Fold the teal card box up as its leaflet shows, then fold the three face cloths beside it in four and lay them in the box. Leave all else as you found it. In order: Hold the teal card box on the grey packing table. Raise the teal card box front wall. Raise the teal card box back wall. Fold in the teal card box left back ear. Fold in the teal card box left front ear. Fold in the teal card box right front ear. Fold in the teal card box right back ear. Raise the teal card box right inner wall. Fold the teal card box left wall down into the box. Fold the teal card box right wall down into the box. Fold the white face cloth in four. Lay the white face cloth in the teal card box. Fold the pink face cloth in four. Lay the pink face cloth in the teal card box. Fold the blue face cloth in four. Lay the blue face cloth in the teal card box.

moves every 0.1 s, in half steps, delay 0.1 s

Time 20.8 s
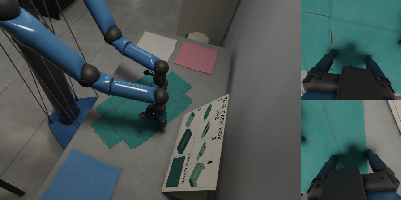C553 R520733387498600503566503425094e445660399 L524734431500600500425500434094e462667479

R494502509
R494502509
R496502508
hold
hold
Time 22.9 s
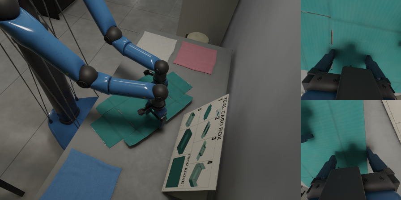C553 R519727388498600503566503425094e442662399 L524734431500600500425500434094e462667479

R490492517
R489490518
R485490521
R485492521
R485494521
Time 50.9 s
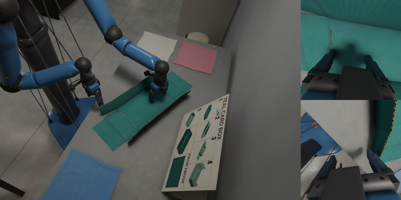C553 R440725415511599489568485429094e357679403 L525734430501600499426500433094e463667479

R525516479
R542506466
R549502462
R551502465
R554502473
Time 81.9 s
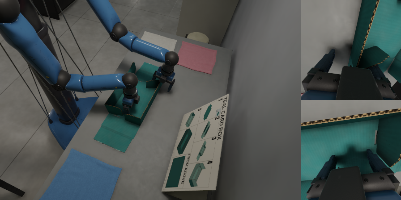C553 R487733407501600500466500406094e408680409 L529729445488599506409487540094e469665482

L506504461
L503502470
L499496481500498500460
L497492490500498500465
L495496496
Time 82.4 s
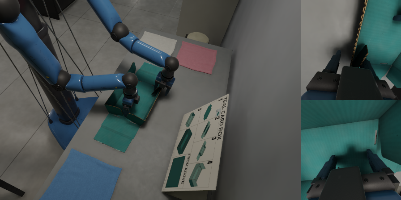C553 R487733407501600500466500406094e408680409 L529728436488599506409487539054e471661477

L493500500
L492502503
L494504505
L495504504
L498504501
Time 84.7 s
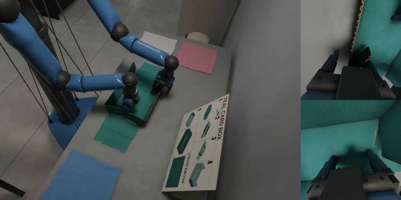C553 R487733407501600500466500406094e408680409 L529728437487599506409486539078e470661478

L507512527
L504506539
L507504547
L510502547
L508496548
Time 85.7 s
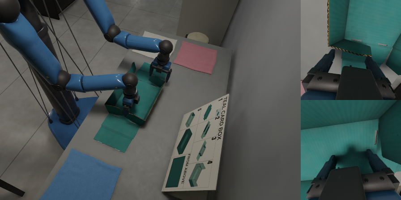C553 R487733407501600500466500406094e408680409 L525723461497600502408497539094e459673492

L443466544493500480500
L441468541494500485500
L437474539495500489500
L433484537497500492500
L429494535
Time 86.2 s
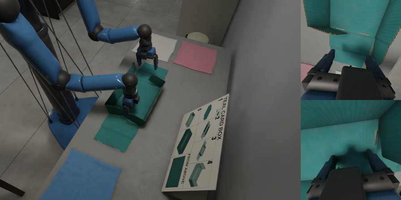C553 R487733407501600500466500406094e408680409 L508713473514599494409515539094e434682505

L425502533
L422508532
L422508532
L422508532
L422510532
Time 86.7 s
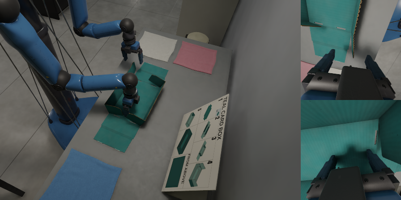C553 R487733407501600500466500406094e408680409 L486713483515599494409516539094e411683515

L426518532
L434528528
L454550519
L479568508
L496552501
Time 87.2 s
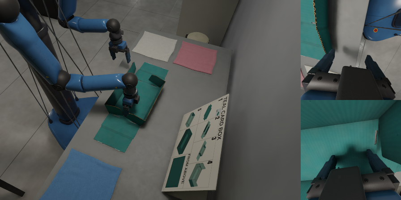C553 R487733407501600500466500406094e408680409 L468722491515599494409516539094e388676524

hold
L504504499
hold
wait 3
L506498498
hold
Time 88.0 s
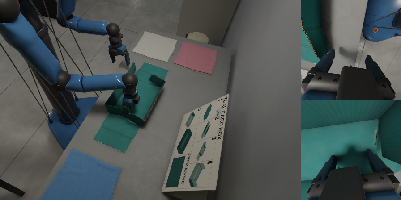C553 R487733407501600500466500406094e408680409 L468727491515599494409516539094e387675525

hold
hold
L515510494
L529520489
L537516483
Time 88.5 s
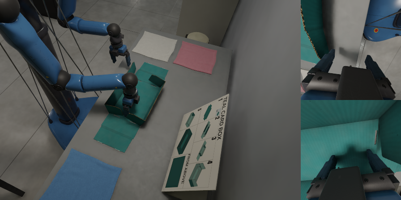C553 R487733407501600500466500406094e408680409 L470728490515599494409516539094e388676525

L540506480
L540500480
L537500480
L535502477
L532502476
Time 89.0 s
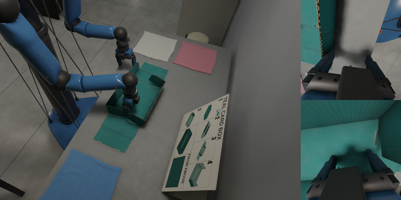C553 R487733407501600500466500406094e408680409 L479729485515599494409516539094e398680521

L530500473
L531500468
L529502459
L523502453
L513500451
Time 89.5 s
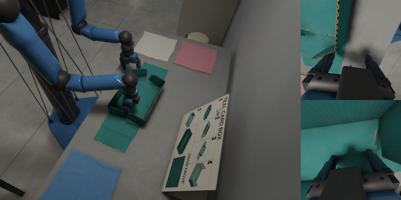C553 R487733407501600500466500406094e408680409 L486729477514599495409515539094e408682518

L505500449
L493502450
L481502454500502500460
L475502459500502500460
L472502466500500500460
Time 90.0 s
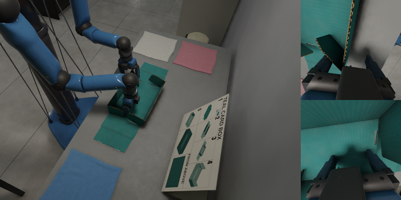C553 R487733407501600500466500406094e408680409 L483729464515599495409516539092e414683516

L476502473498500501460
L483502480498500501462
L494496485
L502490486
L509492489
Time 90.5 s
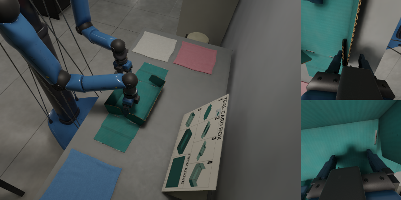C553 R487733407501600500466500406094e408680409 L478728458515599494409516539045e414683518

L512498493
L515502494
L515502494
L514502495
L512502496
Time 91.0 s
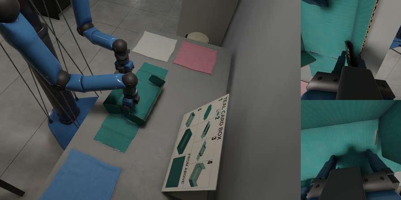C553 R487733407501600500466500406094e408680409 L480727457515599494409516539032e416683515

hold
hold
hold
L502502499501500502540
L497502500501500502540
L497502502500500500540
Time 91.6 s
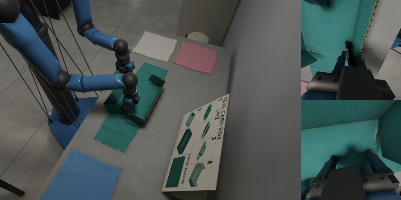C553 R487733407501600500466500406094e408680409 L481727456515599494409516539032e417683515

L498502507500500500540
L499502508500500500540
L500504510501500502540
L502510513501500502526
L509514519
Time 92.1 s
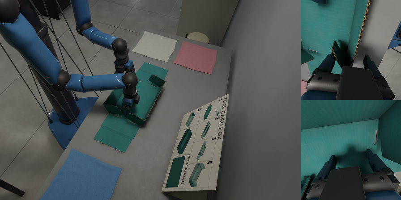C553 R487733407501600500466500406094e408680409 L480727459515599494409516539089e415683516

L522512523
L532506526
L536502533
L536502538
L535498541
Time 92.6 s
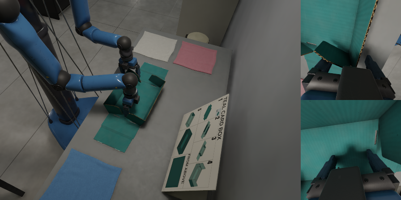C553 R487733407501600500466500406094e408680409 L486729467515599494409516539094e414683516

L536494543500498500500
L536492538501484502500
L535494531502470503500
L533494528502464506500
L530494528502462506500
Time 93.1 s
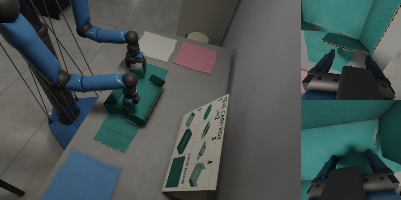C553 R487733407501600500466500406094e408680409 L494727478514599497404514525094e415683513

L530494528502462506500
L532494526502464506500
L531498522500464507500
L531500515499462506500
L529504509499462506500
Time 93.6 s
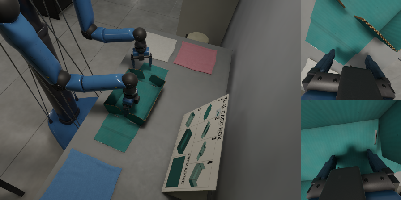C553 R487733407501600500466500406094e408680409 L502725485508600501401508490094e423683510

L527506503499464506500
L527506500498464507500
L526506501498464507500
L527506500496464505500
L527506500496464505500
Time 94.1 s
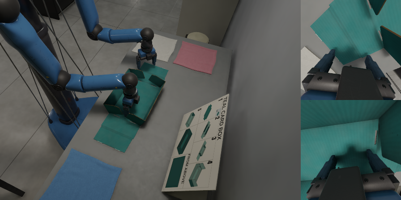C553 R487733407501600500466500406094e408680409 L508726486502600500410502456094e432683508

L527508500498464507500
L526508498498464507500
L524508499496462505500
L527508500496462505500
L527514500498464504500
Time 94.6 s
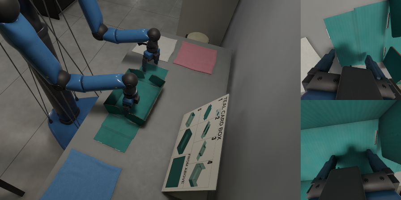C553 R487733407501600500466500406094e408680409 L515728486498600497432496427094e439681506

L526518498500464503500
L524522499501462502500
L524522499500466500500
L514516499500480500500
hold
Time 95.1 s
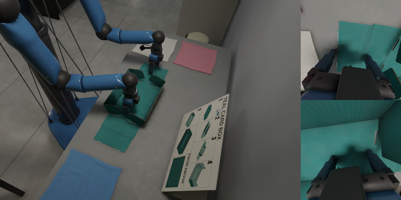C553 R487733407501600500466500406094e408680409 L520732486497600495459494409094e445680506

hold
L503504498500500500500
hold
R497532500
Re493494500 Le500492500
Re493486500 L504504499e500484500
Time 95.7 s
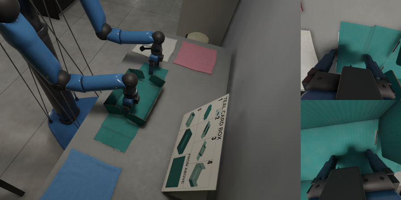C553 R487733407501600500466500406094e408680409 L520733486498600495461495408094e445680506

Re493478500 Le500476500
Re494472499 Le500472500
Re496468501 Le500466500
Re497464500 Le500464500
Re497462500 Le500460500
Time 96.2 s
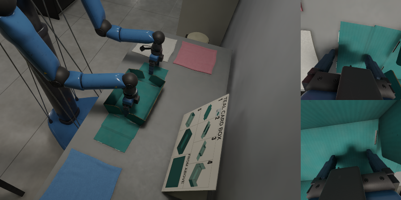C553 R487733407501600500466500406094e408674409 L520733486497600495460495408094e445673506

Re500460500 Le502460499
Re502462499 Le502462499
Re503464500 Le504464499
Re503468500 Le504468499
R497530500e503474500 L506500498e502474499
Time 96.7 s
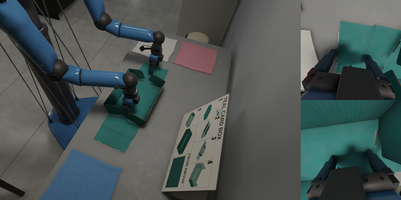C553 R487733407501600500466500406094e409663409 L520733486497600495460495408094e445663505

Re503482500 Le502482499
hold
hold
L503502498
hold
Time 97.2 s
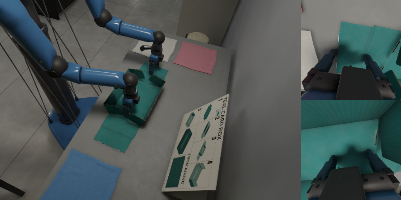C553 R487733407501600500466500406094e409659409 L521733486498600495460495408094e446658505

hold
L505506496
L505510494
L504508492
L502506493
L501506492
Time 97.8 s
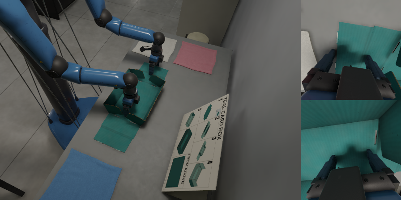C553 R487733407501600500466500406094e409659409 L521733485498600495460495408094e446658505

L500504490500500500500
L499504488
L499504488
hold
hold
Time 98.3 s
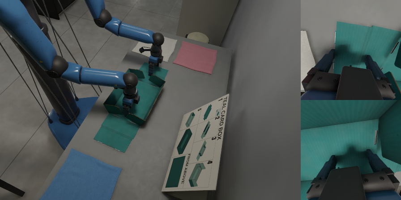C553 R487733407500600500466500406094e409659409 L520734484499600496461496408094e446659505

L500500490
L500496490
L500494490
L500492490
L499490488
